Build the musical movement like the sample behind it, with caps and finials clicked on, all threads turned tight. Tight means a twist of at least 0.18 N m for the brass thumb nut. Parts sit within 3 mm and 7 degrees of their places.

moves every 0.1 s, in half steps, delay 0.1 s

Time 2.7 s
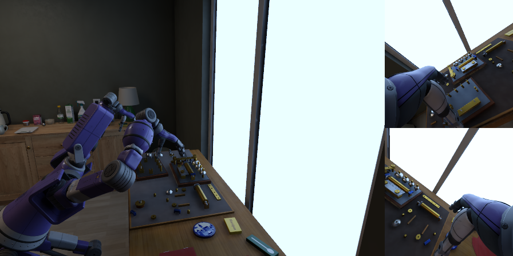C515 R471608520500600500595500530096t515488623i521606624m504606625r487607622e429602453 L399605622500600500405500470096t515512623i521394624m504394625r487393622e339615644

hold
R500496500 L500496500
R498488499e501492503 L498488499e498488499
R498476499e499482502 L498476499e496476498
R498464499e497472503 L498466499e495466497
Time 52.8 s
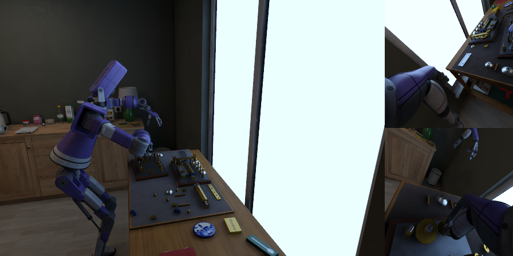C515 R415669675501600503528497596001t516534624i517556625m507545563r490543556e422618577 L417636769500600500404500529096t515512623i523395624m506394625r489459585e322586765

hold
Lr500499495
Rt500507498i501493498 L504502495r500500498
Rt500501500i500499500 L511506490500498500500
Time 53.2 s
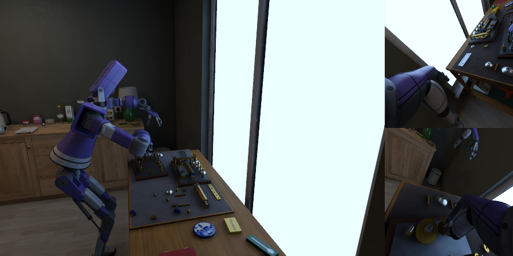C515 R415669675501600503528497596001t516534624i517556625m507545563r490543556e422618577 L417636769500600500404500529096t515512623i524395624m506394625r490460567e322586765

Rt500499500i500501500 L524514480500494500500t500495501i500509501m500506500
Rt501498500i500501500 L539520467500492500500t500489501i500514501m500511500
R500500500t501498500i500502500 L552526454500490500500t500489501i500514500m500512500
R500498500t501497500i500502500 L564534443500486500500t500487500i500510500m500512500
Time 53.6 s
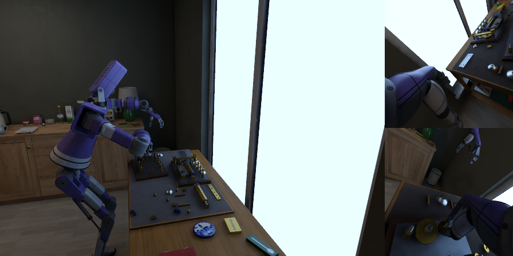C515 R415669676501600503528497596004t516532624i516558626m507545563r490543556e422618577 L423639763500600500403500524086t515505624i524406626m506402625r490460566e326587765

R500492500t500495500i499507499m500500502r500499504 L570538440499484497500t500493500i500505500m500510500e564514499
R500480500t499497500m500499507r500498506 L573538437499486497500t500494500i500503500m500505500e568510496
R503468495m500500506r500497507e511476496 L571536436501486498500t500495500i500502500e572516491
R508456484500502500500m500500503r500499505 L571538436501484498500t500485500i499508500m500505500r500500498e575524486
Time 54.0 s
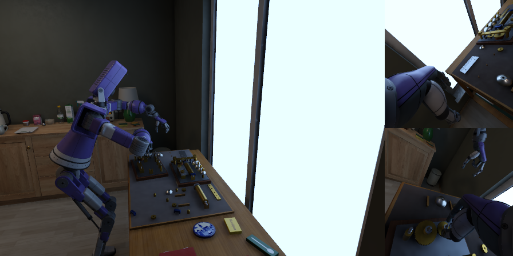C515 R415667675501600503528497596011t516528624i516564625m507544567r490541560e423618577 L439647750501600500401501514067t515495624i524413625m506412625r490460566e339590765

R516452465500504500500t500506500i500497500m500500506r500500505 L573538437501484498500t500496500i500502500m500502500r500500499e577522481
R522460446499508502500t500506500r500500503 L572538439501484498500t500502500i500499500r500500501
R532466427499510502500 L571538436499484497500r500500501
R538474412498512499500t499505500i500496500 L571538436499484497500
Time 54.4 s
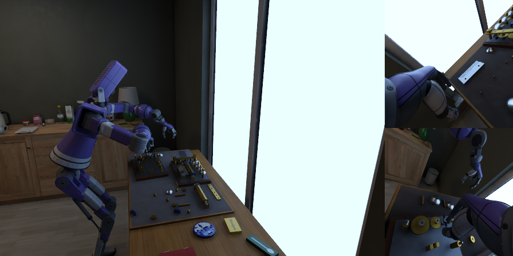C515 R419657666500600503533497594005t516533625i516563625m507544574r490540566e424610570 L454656736501600500400501502060t515490624i524415625m506414625r490460566e357595761

R541480407498512499500t499504500 L571538436501484498500i500499500
R542482405499512502500t499505500i500496500 L571538438501484498500
R543482403499512502500t500505500i500496500e450460413 L569540441501486498500
R543482403500512500500t500505500i500496500e445458419 L566542442501486498500e571524436
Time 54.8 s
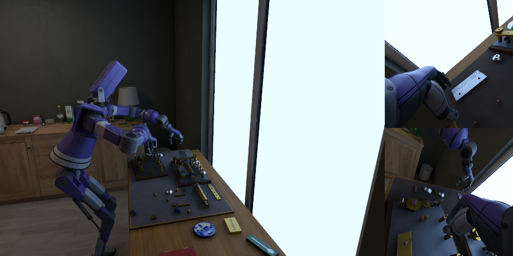C515 R428653646501600502541498591000t515538625i516559625m507544574r490540566e416604550 L470664723502600500401502490063t515493624i524414625m506414625r490460566e374602751

R542482405500512500500t500504500i500496500 L555540453501488498500
R542482405497512501500i500496500 L541536464501492498500
R544482404497514501500i500495500 L526534477500494500500
R544482406500514500500t500501499i500496500 L514522489
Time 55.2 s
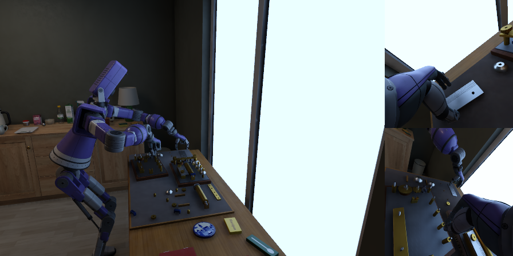C515 R437649625501600501549499587000t515542625i516555626m507544574r490540566e403596534 L481673713503600500402503483063t515493624i524414625m506414625r490460566e387607738

R543482403500512500500t501507498i501494498m500500499r500500499 L506514496
R540482404497512501500t501512496i502489496m500500497r500500497
R542482405497512501500t501507498i501496498
R542482405500512500500m500500497r500500497
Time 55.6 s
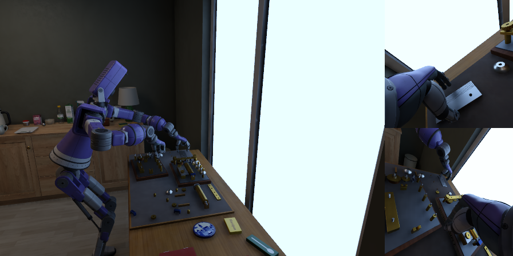C515 R447644603501600501558499582000t515543625i516553626m507544572r490540564e390590524 L482675712503600500402503482063t515493624i524414625m506414625r490460566e389609735

R543484403500514500500t501505498m500500497r500500497
R543482403498514499500m500500497r500501498
R543482403497512501500r500501498
R543482403499512502500t501504499i501496499
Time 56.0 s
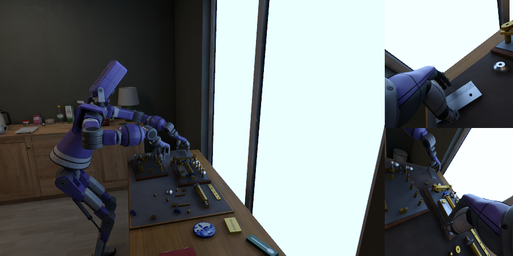C515 R456640582501600501565499576000t515543624i517554626m507544569r490541561e382587520 L482675712503600500402503482063t515493624i524414625m506414625r490460566e389609735

R538484412500512500500
R536484422498512499500
R528488440497508501500t500504498
R518494462500504500500
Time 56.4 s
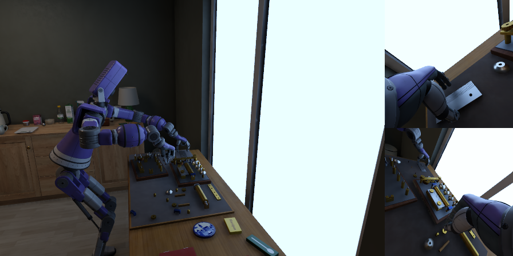C515 R464637564500600500572500570000t515543624i517554626m507544568r490541560e379586520 L482675712503600500402503482063t515493624i524414625m506414625r490460566e389609735

R510496478500504500500
R504498491498502499500
R500500500
Rt500504499
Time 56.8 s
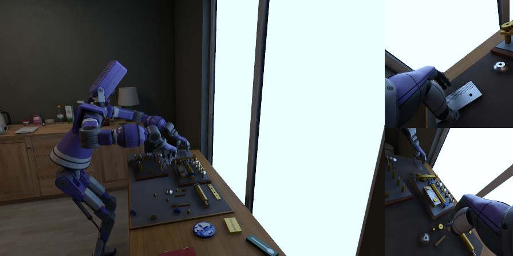C515 R466636560500600500573500569000t515543624i517554626m507544568r490541560e380586520 L482675712503600500402503482063t515493624i524414625m506414625r490460566e389609735

hold
hold
Ri500497499 L500508500
L503516499
L503524499
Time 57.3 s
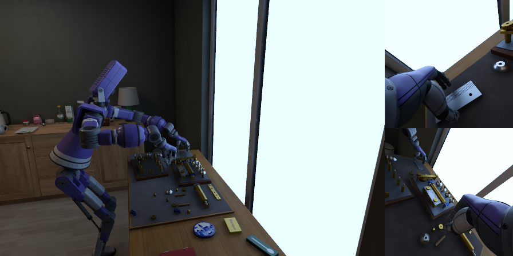C515 R466636560500600500573500569000t515543624i517554626m507544568r490541560e380586520 L482676712503600500402503482063t515493624i524414625m506414625r490460566e389609735

Rt501503499 L501528498501500498500
L501524498
L500516500
L500508500
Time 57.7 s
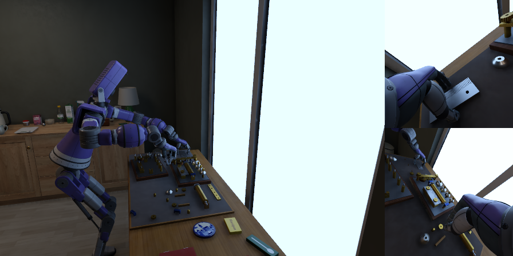C515 R466636560500600500573500569000t515542624i517554626m507544568r490541560e380586520 L483681712504600501402504482064t515493624i524414625m506414625r490460566e389612733

hold
hold
Lt500496500i500503500m500503500
Lt500494500i500505500m500505500
Li500505500
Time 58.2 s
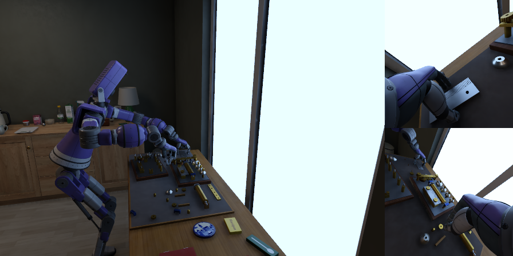C515 R466636560500600500573500569000t515542624i517554626m507544568r490541560e380586520 L483681712503600500402503482064t515493624i524414625m506415625r490460566e389612733

Li500505500m501505500
Lt501494500i500505500m501505500
Li500505500m500505500
Lt501499500i500505500m500505500
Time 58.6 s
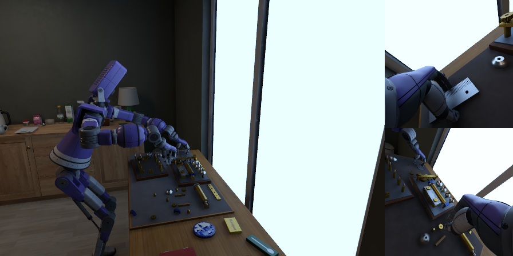C515 R466636560500600500573500569000t515542624i517554626m507544568r490541560e380586520 L483681711503600500402503482056t514492624i524421625m507421625r490460566e389612733

Rt500503498 Li500505500m500505500
Lt500497500i500501500m500501500
Lt500492500i500501499m500501499r500500499
Lt501490500i500502499m500502499r500500497
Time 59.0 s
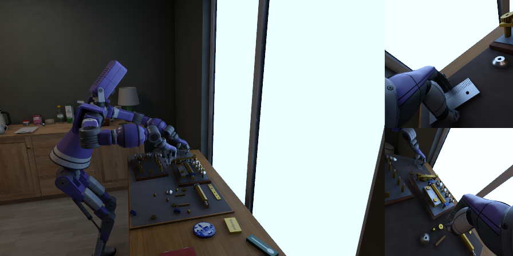C515 R466636560500600500573500569000t515542624i517554626m507544568r490541560e380586520 L483681712503600500402503482052t515493624i524426625m507426625r490460566e389612733

Lt501489500i500503500m500503499
Lr500500497
Lt501491500i500503500m500503500r500499498
Li500503500m500503500r500499498
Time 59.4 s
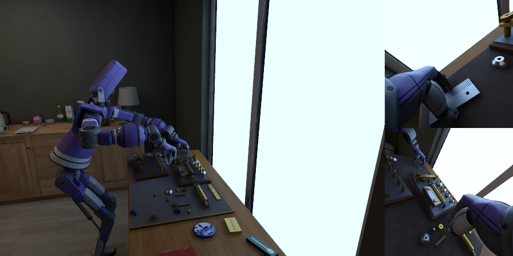C515 R466636560500600500573500569000t515542623i517554626m507544568r490541560e380586520 L483681711503600500402503482046t515488624i524427625m506427624r490460563e389612733

Lt500491500i500504500
Lt500490499m500504499r500500498
Lt501488499i499504499m500505499
Lt501487499i499504499m500507499r500499498
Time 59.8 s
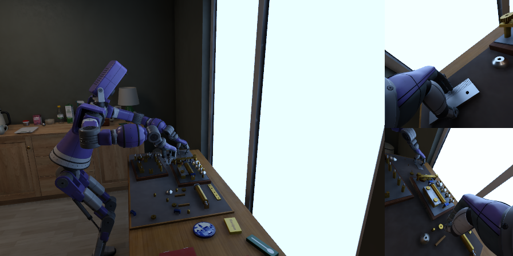C515 R466636560500600500573500569000t515542623i517554626m507544568r490541560e380586520 L483681711503600501402503482042t515486624i524430625m507428625r490459561e389612733

Lt501486498i499505499m499508498r500499498
Lt501485498r500499498
Lt501484498i500506499m499509497r500499498
Rt501504499 L499506502
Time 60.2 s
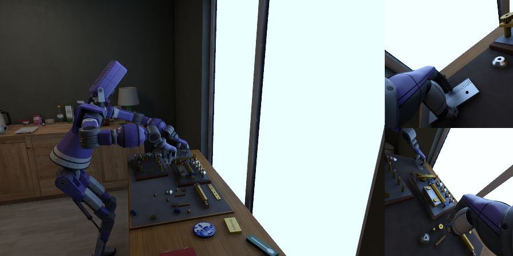C515 R466636560500600500573500569000t515542623i517554626m507544568r490541560e380586520 L483681711504600501402504482041t515485624i523430625m506428625r490458558e389612733

L499504502
L499502502
L497498501m500510497r500500499
Rt500504499 L498488499
L498476499
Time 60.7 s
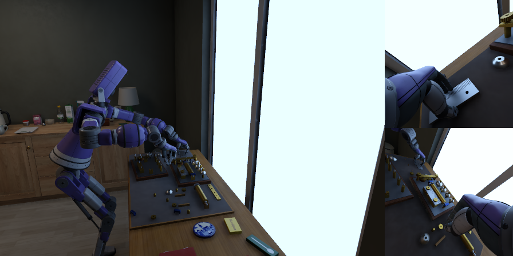C515 R466636560500600500573500569000t515542623i517554626m507544568r490541560e380586520 L482681712503600501402503482041t515485624i524430625m506428626r490457557e389612733

L494460493
L488450483e496474518
L475448469500498500500e493472521
L459454455e488480521
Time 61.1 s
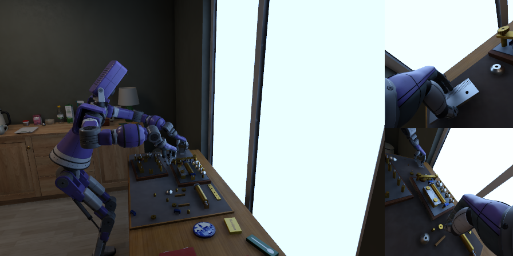C515 R466636560500600500573500569000t515542624i517554626m507544568r490541560e380586520 L480672709504600501402504482041t515485624i524430625m506428626r490457556e388609736

L446460440500496500500e488490516
L440466428501496498500e493496510
L436470424501496498500e498498504
L434470423500496500500e503500497
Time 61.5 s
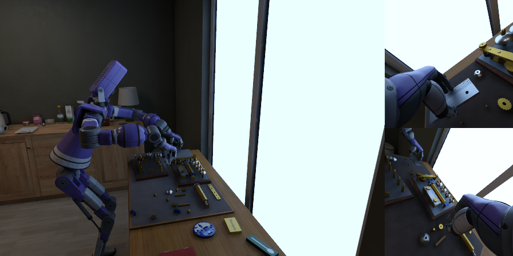C515 R466636560500600500573500569000t515542624i517554626m507544568r490541560e380586520 L469664695505600501402505479041t515485624i524430625m506428626r490457556e386606740

L434470423500496500500e509500489
L433472421500496500500e516502481
L435476422500496500500e521504474
L433480421500496500500e527508466
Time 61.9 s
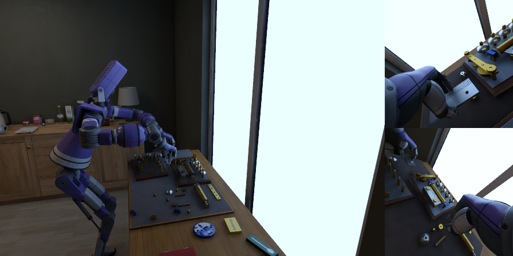C515 R466636560500600500573500569000t515542624i517554626m507544568r490541560e380586520 L454658679506600502403507476041t515485624i524430625m506428626r490457556e387606738

L435488422500494500500e530514459
L434492419e532518449
L430496417501496498500e533520438
L433498421501494498500e530524430
